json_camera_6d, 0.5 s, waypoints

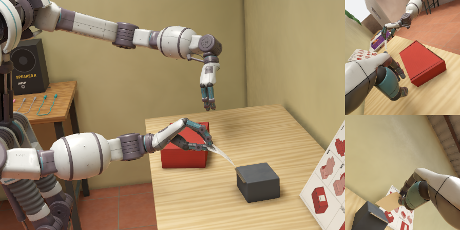R 110 95 1550, 90 43 -7, 40 -88 -26, 0, tips 22 49 152, 30 65 154, 6 66 154. L 157 -45 2005, 15 94 31, 14 -33 93, 29, tips 21 -33 153, 30 -82 154, 5 -83 154. Base. Camera 823, -8 -93 -35
{"right": {"position": [0.110, 0.095, 1.550], "rotation": [0.176, -0.206, 0.963, 0.401, -0.878, -0.261], "gripper": 0.000, "thumb": [0.022, 0.049, 0.152], "index": [0.030, 0.065, 0.154], "middle": [0.006, 0.066, 0.154]}, "left": {"position": [0.157, -0.045, 2.005], "rotation": [-0.979, 0.092, 0.182, 0.142, -0.334, 0.932], "gripper": 0.029, "thumb": [0.021, -0.033, 0.153], "index": [0.030, -0.082, 0.154], "middle": [0.005, -0.083, 0.154]}, "base": [0.000, 0.000, 0.000]}

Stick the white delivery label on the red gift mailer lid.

{"right": {"position": [0.064, 0.046, 1.645], "rotation": [0.270, -0.199, 0.942, 0.409, -0.862, -0.299], "gripper": 0.000, "thumb": [0.023, 0.057, 0.150], "index": [0.030, 0.058, 0.152], "middle": [0.007, 0.063, 0.152]}, "left": {"position": [0.157, -0.045, 2.005], "rotation": [-0.979, 0.092, 0.182, 0.141, -0.335, 0.931], "gripper": 0.029, "thumb": [0.021, -0.033, 0.153], "index": [0.030, -0.082, 0.155], "middle": [0.005, -0.083, 0.154]}, "base": [0.000, 0.000, 0.000]}
